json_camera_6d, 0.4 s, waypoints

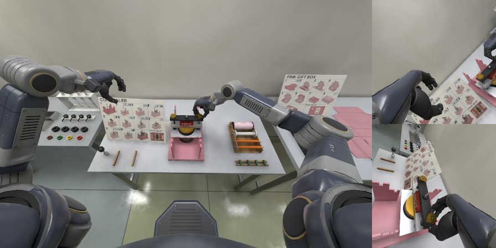R 80 -48 690, -2 65 76, -79 -48 38, 20, tips 14 30 123, 24 66 125, 6 64 124, -10 41 58, -21 40 53. L -269 -117 492, 7 40 92, -25 90 -37, 42, tips 16 -18 124, 24 -75 125, 6 -76 125, -10 -40 66, -21 -39 60. Base. Head 0 52. Camera 1509, 0 -61 -79
{"right": {"position": [0.080, -0.048, 0.690], "rotation": [-0.612, 0.595, -0.521, -0.790, -0.480, 0.381], "gripper": 0.020, "thumb": [0.014, 0.030, 0.123], "index": [0.024, 0.066, 0.125], "middle": [0.006, 0.064, 0.124], "ring": [-0.010, 0.041, 0.058], "little": [-0.021, 0.040, 0.053]}, "left": {"position": [-0.269, -0.117, 0.492], "rotation": [0.966, 0.201, -0.160, -0.247, 0.896, -0.368], "gripper": 0.042, "thumb": [0.016, -0.018, 0.124], "index": [0.024, -0.075, 0.125], "middle": [0.006, -0.076, 0.125], "ring": [-0.010, -0.040, 0.066], "little": [-0.021, -0.039, 0.060]}, "base": [0.000, 0.000, 0.000], "head": [0.000, 0.908]}

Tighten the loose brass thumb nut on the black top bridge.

{"right": {"position": [0.080, -0.048, 0.690], "rotation": [-0.956, 0.203, -0.212, -0.291, -0.754, 0.589], "gripper": 0.004, "thumb": [0.019, 0.061, 0.110], "index": [0.021, 0.048, 0.119], "middle": [0.006, 0.050, 0.119], "ring": [-0.011, 0.042, 0.057], "little": [-0.021, 0.041, 0.052]}, "left": {"position": [-0.269, -0.117, 0.492], "rotation": [0.967, 0.201, -0.159, -0.247, 0.896, -0.368], "gripper": 0.042, "thumb": [0.015, -0.018, 0.124], "index": [0.024, -0.075, 0.125], "middle": [0.006, -0.075, 0.125], "ring": [-0.010, -0.040, 0.066], "little": [-0.021, -0.039, 0.060]}, "base": [0.000, 0.000, 0.000], "head": [-0.003, 0.906]}
